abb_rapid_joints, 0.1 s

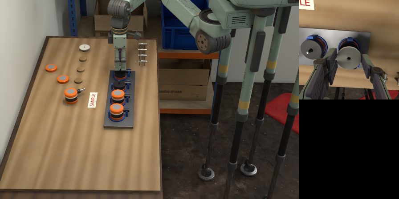R joints 68 105 -73 122 -68 96 -116, 609 -24 900, 0 0 -100, -12 -99 0, 47. Torso joints 575. Base. Camera 808 1553 1932, -16 -78 -61, -98 19 2
MoveAbsJ [67.9,105.0,-73.3,121.6,-68.2,95.5,-115.9], vmax, fine, tool0;
g_MoveTo 47.3;
Set_torso [575.5];
Set_base [0.0,0.0,0.0];

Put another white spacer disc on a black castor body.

MoveAbsJ [68.1,104.2,-74.5,122.5,-69.5,94.7,-115.7], vmax, fine, tool0;
g_MoveTo 44.1;
Set_base [0.1,0.1,0.0];
